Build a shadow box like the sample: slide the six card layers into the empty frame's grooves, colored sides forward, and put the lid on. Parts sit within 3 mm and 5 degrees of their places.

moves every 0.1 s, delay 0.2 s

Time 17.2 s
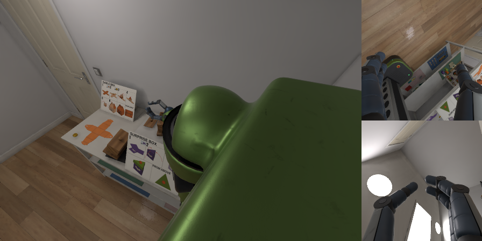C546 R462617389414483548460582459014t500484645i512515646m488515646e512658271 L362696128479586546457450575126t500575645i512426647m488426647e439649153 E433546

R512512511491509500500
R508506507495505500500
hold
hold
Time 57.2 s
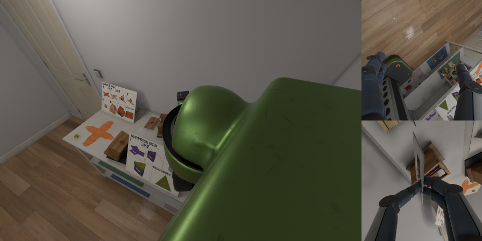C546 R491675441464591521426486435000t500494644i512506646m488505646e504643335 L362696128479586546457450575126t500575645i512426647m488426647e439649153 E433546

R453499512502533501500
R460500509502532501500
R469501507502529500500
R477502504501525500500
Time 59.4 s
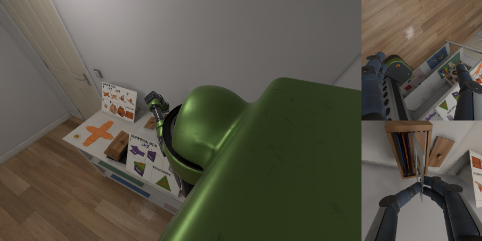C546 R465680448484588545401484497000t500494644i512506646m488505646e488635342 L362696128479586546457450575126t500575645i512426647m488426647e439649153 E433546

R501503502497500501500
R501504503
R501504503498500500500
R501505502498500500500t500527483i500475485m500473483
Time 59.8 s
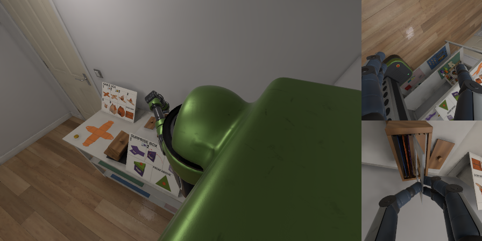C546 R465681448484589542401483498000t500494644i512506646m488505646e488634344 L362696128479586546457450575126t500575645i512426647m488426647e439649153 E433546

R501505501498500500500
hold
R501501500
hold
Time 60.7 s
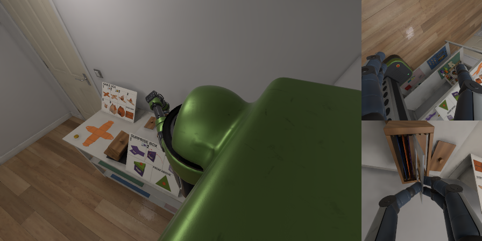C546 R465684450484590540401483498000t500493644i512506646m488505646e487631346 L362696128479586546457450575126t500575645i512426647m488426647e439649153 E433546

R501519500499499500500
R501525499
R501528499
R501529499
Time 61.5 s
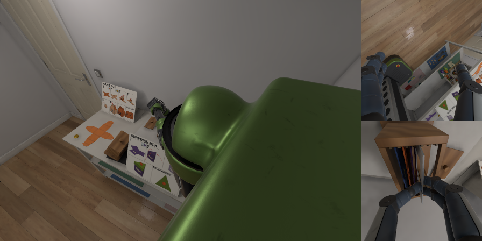C546 R465699450484591538401483497000t500493644i512506646m488505646e487629348 L362696128479586546457450575126t500575645i512426647m488426647e439649153 E433546

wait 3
Rt500514493i500486494m500485493
R501498499t500501500i500499500m500499500
Rt500499500i500501500m500501500
R501497499t500498500i500503500m500503500
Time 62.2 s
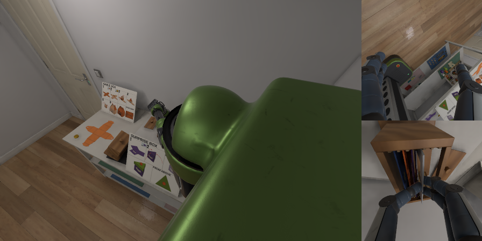C546 R465701450484591539401483497000t500493644i512506646m488505646e486628349 L362696128479586546457450575126t500575645i512426647m488426647e439649153 E433546

R501495499t500497499i500503499m500503499
R502492498t500494500i500506500m500507500
R505486494500497500500t500493500
R510481488500492500500t500496501
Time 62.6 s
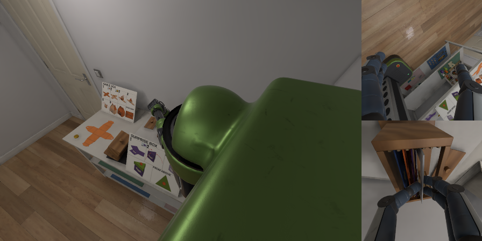C546 R465700450484591539401483497003t500489644i512509646m488509646e487629348 L362696128479586546457450575126t500575645i512426647m488426647e439649153 E433546

R518483478500485500500
R527488467500479500500i500501500m500501500
R536495456500474500500
R542498448500471499500
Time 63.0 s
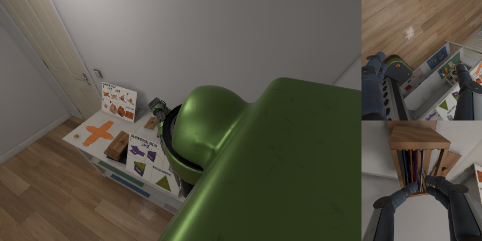C546 R469695445479591536402484486013t500484645i512514646m488514647e493639338 L362696128479586546457450575126t500575645i512426647m488426647e439649153 E433546

R545500443500470499500
R546500442500470499500
R546500442500469499500
R546501443500469499500
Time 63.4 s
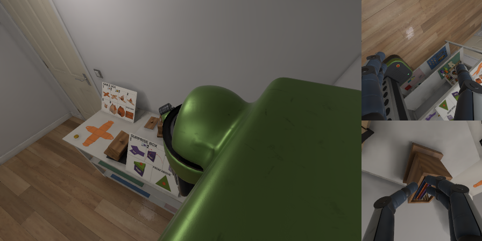C546 R482694427469591527413484454013t500484645i512514646m488515647e504652317 L362696128479586546457450575126t500575645i512426647m488426647e439649153 E433546

R545506444500469499500
R542511447500470500500
R536518455500472500500
R529522465500474499500
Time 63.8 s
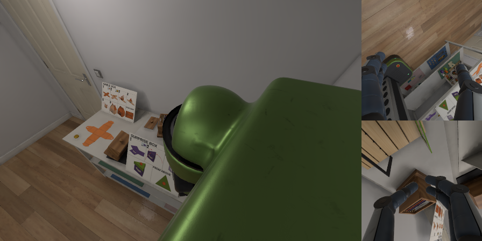C546 R498695406462592514436485425013t500484645i512515646m488515647e510658299 L362696128479586546457450575126t500575645i512426647m488426647e439649153 E433546

R520521477500480499500
R512517487500486499500
R506509494
hold
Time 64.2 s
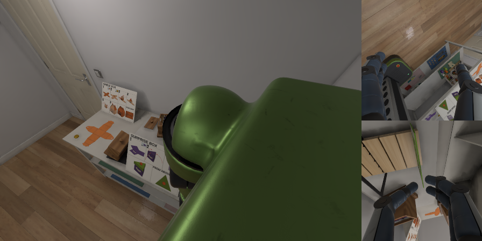C546 R507702394461592503460485409013t500484645i512515646m488515647e511658292 L362696128479586546457450575126t500575645i512426647m488426647e438649153 E433546

R502501499
hold
hold
R501500500
hold
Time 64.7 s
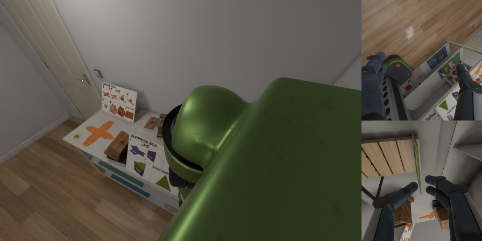C546 R508704393461592501464486408013t500484645i512515646m488515647e511658291 L362696128479586546457450575126t500575645i512426647m488426647e438649153 E433546

R501501500
hold
R501501500
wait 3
R501502501499499500500
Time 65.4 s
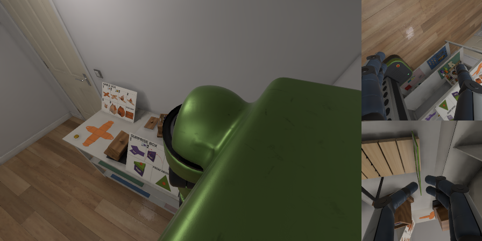C546 R508704393461592501464486408013t500484645i512515646m488515647e511658291 L362696128479586546457450575126t500575645i512426647m488426647e438649153 E433546

R501506502
R501510502
R501513501
R501512500
R501510500
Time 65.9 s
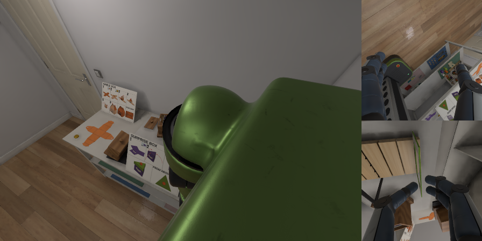C546 R508707393461592500465485408013t500484645i512515646m488515647e511658292 L362696128479586546457450575126t500575645i512426647m488426647e438649153 E433546

hold
hold
hold
Rt500503500i500496500m500495500
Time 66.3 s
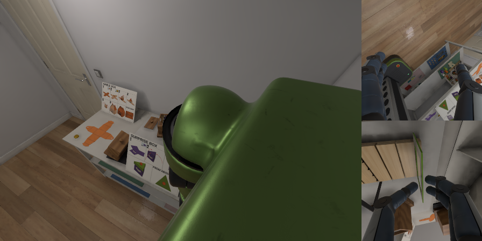C546 R508710394461592500464485408013t500484645i512515646m488515647e511658292 L362696128479586546457450575126t500575645i512426647m488426647e438649153 E433546

Rt500504500
Rt500504500i500496500m500495500
Rt500504500i500495500m500494499
Rt500504500m500494500
Rt500504500i500495500m500495500
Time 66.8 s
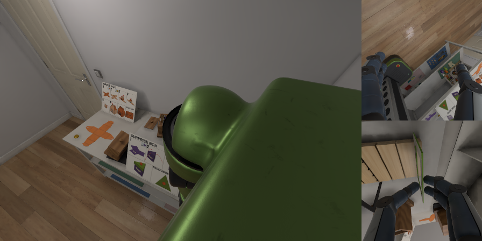C546 R508710394461592500464485408005t500488645i512511646m488510647e511658292 L362696128479586546457450575126t500575645i512426647m488426647e438649153 E433546

R502498500t500500501i500498500m500499500
R502491500t500511494i500491496m500491495
R501479500t500524485i500482490m500481489
R500459501t500531477i500476485m500475484
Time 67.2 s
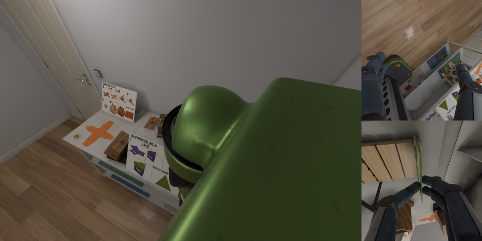C546 R508709394461592500464485408000t500490646i512507647m488507647e511658292 L362696128479586546457450575126t500575645i512426647m488426647e438649153 E433546

R497442502t500529480
R492431505i500476486m500475485
R485431507t500528482
R477444513499503501500
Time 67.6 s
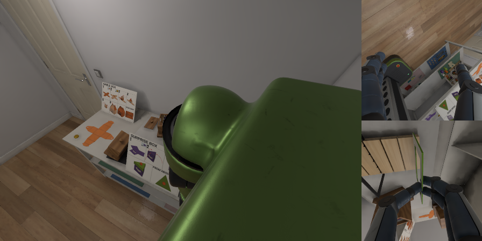C546 R507694394461592500464485408000t500493643i512506646m488505646e512658295 L362696128479586546457450575126t500575645i512426647m488426647e438649153 E433546

R470460520499507501500
R464478529500515501500
R460491537501522501500
R458498545501528501500
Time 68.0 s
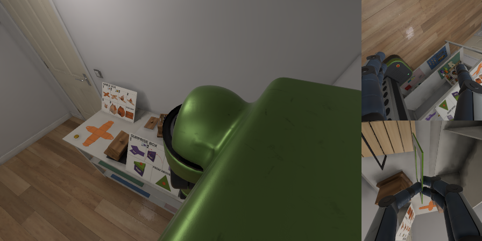C546 R498676399461592502459485410000t500493643i512506646m488505646e510656305 L362696128479586546457450575126t500575645i512426647m488426647e438649153 E433546

R458499551502530501500
R458499554502532501500
R459499556502532501500
R461499556502533501500
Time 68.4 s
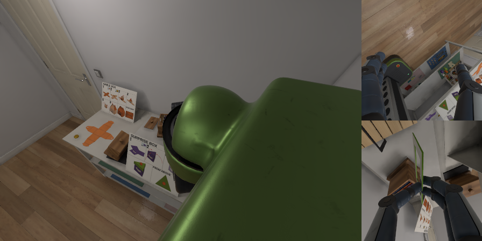C546 R484675416463592516432485428000t500493643i512506646m488505646e504652318 L362696128479586546457450575126t500575645i512426647m488426647e439649153 E433546

R463499555502532501500
R468499549502533501500
R473499542502532501500
R480500532502530501500
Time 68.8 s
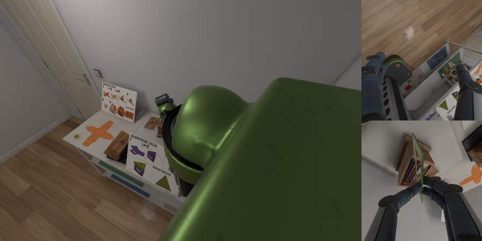C546 R470675436471591531410485460000t500493643i512506646m488505646e494642334 L362696128479586546457450575126t500575645i512426647m488426647e439649153 E433546

R486501523502526501500
R492502514502519500500
R496502507501511500500
R500502502501505500500
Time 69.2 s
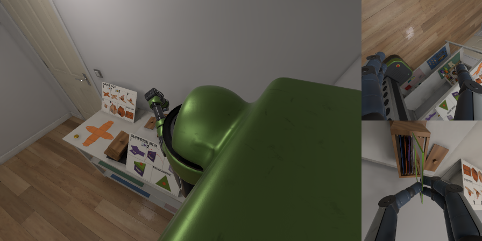C546 R464675447482590540402485490000t500493643i512506646m488505646e488634343 L362696128479586546457450575126t500575645i512426647m488426647e439649153 E433546

R501500500
hold
hold
hold
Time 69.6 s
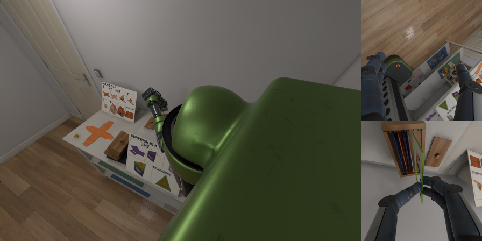C546 R462676449486589543401485500000t500493643i512506646m488505646e485631345 L362696128479586546457450575126t500575645i512426647m488426647e439649153 E433546

Rt500527483m500474485
hold
R501499499
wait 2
R501500499
R501502500500499501500
R501504500500498502500
R501506500500498502500
R501506499
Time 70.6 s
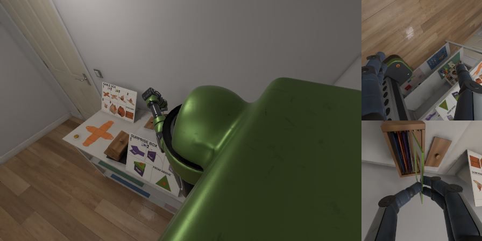C546 R462676449486589543401485499000t500493643i512506646m488505646e486631345 L362696128479586546457450575126t500575645i512426647m488426647e439649153 E433546

R501505498
R501504496
R501503496499500500500
R501503498498500500500
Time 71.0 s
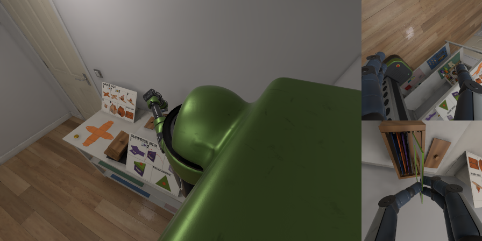C546 R462679449484589542401483497000t500493643i512506646m488505646e486632345 L362696128479586546457450575126t500575645i512426647m488426647e439649153 E433546

R501503500497500500500
R501503502497500500500
R501504503497500501500
R501504503
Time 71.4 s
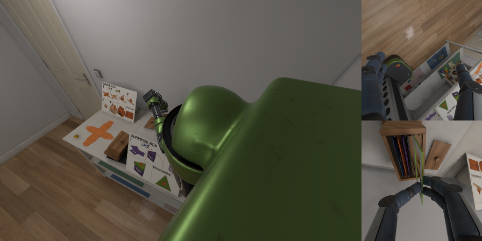C546 R462680448484590541401483498000t500493643i512506646m488505646e486632345 L362696128479586546457450575126t500575645i512426647m488426647e439649153 E433546

R501505502498500500500
R501505502498500500500
R501504501
Ri500475485m500474483
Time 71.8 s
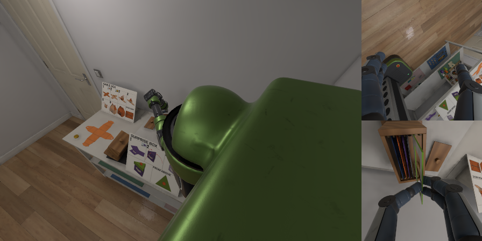C546 R462682449483591538402483498000t500493643i512506646m488505646e486629348 L362696128479586546457450575126t500575645i512426647m488426647e439649153 E433546

hold
hold
R501503500
R501509500500499500500
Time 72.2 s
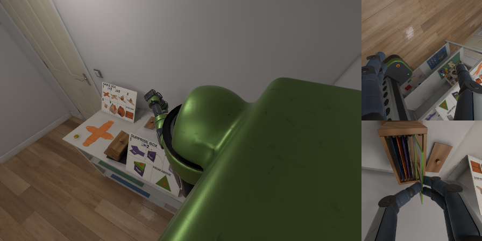C546 R462683450483591537402482499000t500493643i512506645m488505645e486629348 L362696128479586546457450575126t500575645i512426647m488426647e439649153 E433546

R501518500
R501526500
R501532500
R501532500
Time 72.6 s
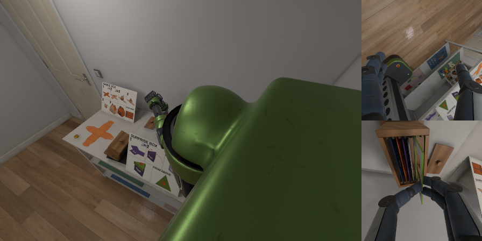C546 R462687450483591537402482498000t500493643i512506645m488505645e486628349 L362696128479586546457450575126t500575645i512426647m488426647e439649153 E433546

R501526499
R501518499t500526484m500474484
hold
R501503499
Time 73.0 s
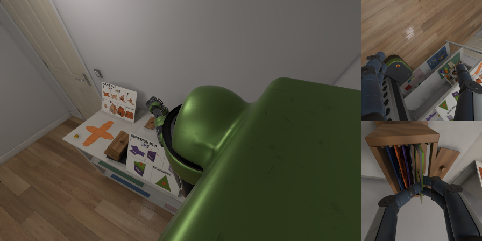C546 R462699450483592536402482498000t500493643i512506645m488505645e485626350 L362696128479586546457450575126t500575645i512426647m488426647e439649153 E433546

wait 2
Rt500520489i500481490m500480489
R501498499t500507497i500493497m500493497
Rt500499500i500501500m500501500
R501497499t500498500i500502500m500502500
